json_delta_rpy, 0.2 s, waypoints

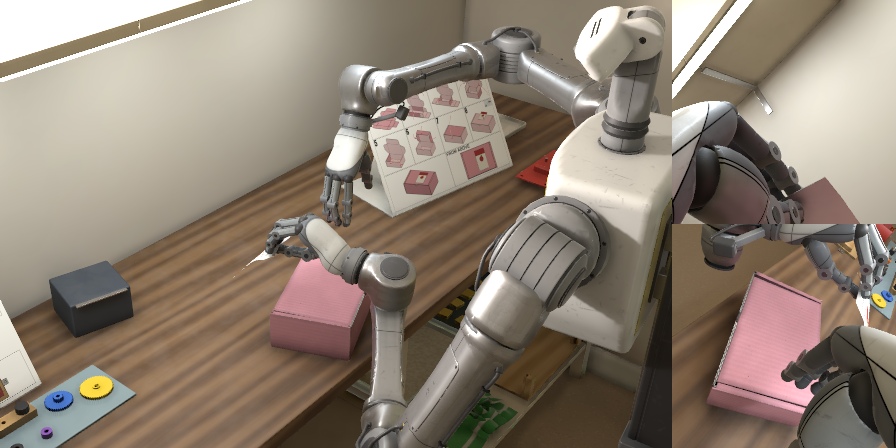R 569 -122 171, -7 -21 -98, -2 98 -21, 104, tips 9 -10 133, 24 109 136, 7 112 136, -11 113 131. L 595 112 185, 88 9 -47, -47 -5 -88, 0, tips 17 -42 134, 25 -55 135, 7 -56 134, -11 -54 131. Base. Camera -210 1238 1063, 44 -73 -52, -85 -53 2

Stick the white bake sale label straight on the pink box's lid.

{"right": {"position": {"x": 0.1, "y": -0.2, "z": -0.1}, "grip": 0.99, "thumb": {"thumb_x": -0.5, "thumb_y": -0.2, "thumb_z": 0.2}, "index": {"index_x": 0.2, "index_y": 3.5, "index_z": -1.3}, "middle": {"middle_x": 0.0, "middle_y": 0.2, "middle_z": 0.0}, "ring": {"ring_x": 0.0, "ring_y": 0.6, "ring_z": -0.1}}, "left": {"position": {"x": -36.0, "y": -37.4, "z": -1.0}, "rotation": {"roll": 0.0, "pitch": -0.2, "yaw": 5.0}, "thumb": {"thumb_x": -4.0, "thumb_y": -5.0, "thumb_z": -2.2}, "index": {"index_x": -0.9, "index_y": 3.2, "index_z": -1.4}, "middle": {"middle_x": -0.6, "middle_y": 2.4, "middle_z": -0.9}, "ring": {"ring_x": 0.0, "ring_y": -0.4, "ring_z": -0.1}}, "base": {"forward": 0.1, "left": 0.0, "turn_left": 0.0}}
